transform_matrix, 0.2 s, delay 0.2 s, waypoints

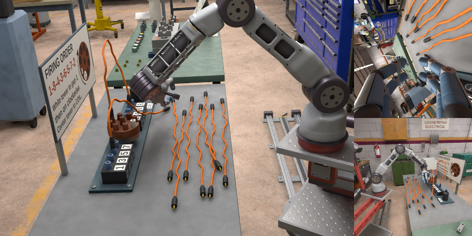R 478 -545 148, -84 -30 -45, 50 -11 -86, 24, tips 18 -20 147, 18 20 146, -18 20 147, -18 -20 147. Base. Camera 1684 408 773, -72 -54 -43, -57 82 -8
matrix: -0.213 0.502 -0.838 0.478 0.947 -0.105 -0.303 -0.545 -0.240 -0.859 -0.453 0.148; gripper: 0.024; thumb: 0.018 -0.020 0.147; index: 0.018 0.020 0.146; middle: -0.018 0.020 0.147; ring: -0.018 -0.020 0.147
base: 0.000 0.000 0.000

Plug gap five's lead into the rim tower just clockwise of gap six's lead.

matrix: 0.565 0.635 -0.527 0.403 0.755 -0.656 0.019 -0.576 -0.333 -0.408 -0.850 0.149; gripper: 0.025; thumb: 0.018 -0.022 0.147; ring: -0.018 -0.021 0.146
